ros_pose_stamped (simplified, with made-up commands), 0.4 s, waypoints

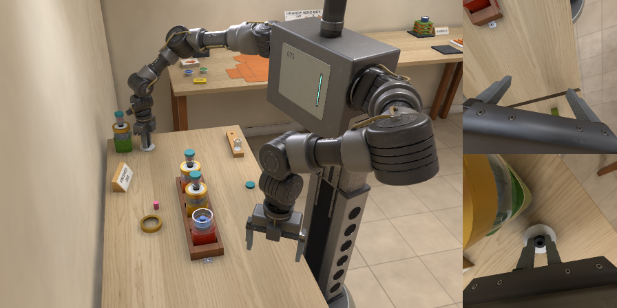R 444 -606 883, 0 0 -100, -77 -64 0, 21. L 429 311 1093, 0 0 -100, -68 73 0, 110. Base. Camera 858 825 1832, -42 -71 -57, -87 50 1
right_pose: {position: {x: 0.4442, y: -0.6062, z: 0.8829}, orientation: {x: -0.905, y: 0.426, z: 0.000, w: 0.001}}
right_gripper: {position: 0.0208}
left_pose: {position: {x: 0.4294, y: 0.3106, z: 1.0928}, orientation: {x: -0.366, y: 0.930, z: 0.000, w: 0.000}}
left_gripper: {position: 0.1100}
base: {forward: 0.0000, left: 0.0000, turn_left: 0.000}

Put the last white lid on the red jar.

right_pose: {position: {x: 0.4514, y: -0.5949, z: 0.9442}, orientation: {x: -0.914, y: 0.406, z: -0.001, w: 0.000}}
right_gripper: {position: 0.0158}
left_pose: {position: {x: 0.4295, y: 0.3107, z: 1.0927}, orientation: {x: -0.366, y: 0.930, z: 0.000, w: 0.000}}
base: {forward: 0.0002, left: 0.0000, turn_left: 0.000}
